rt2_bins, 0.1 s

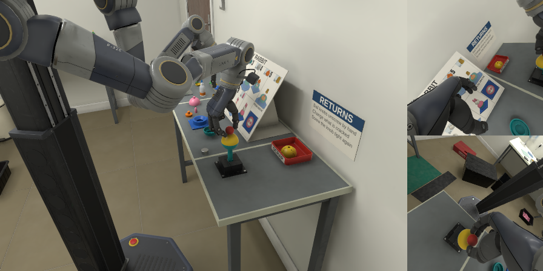R 415 139 157, 25 17 -95, -78 -55 -31, 27, tips 15 25 125, 24 67 126, 6 67 126, -10 40 66, -21 39 59. L 376 376 209, 0 0 -100, -100 -4 0, 74, tips 15 -2 124, 24 -91 125, 7 -91 125, -10 -40 66, -21 -39 59. Base. Camera 525 -624 613, -21 82 -53, 98 20 -7

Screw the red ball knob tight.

0 128 128 128 129 127 126 234 128 132 128 128 127 129 128 127 129 128 128 128 128 128 128 128 128 128 128 128 128 58 128 128 128 128 128 128 128 128 128 128 128 128 128 128 128 128 128 128
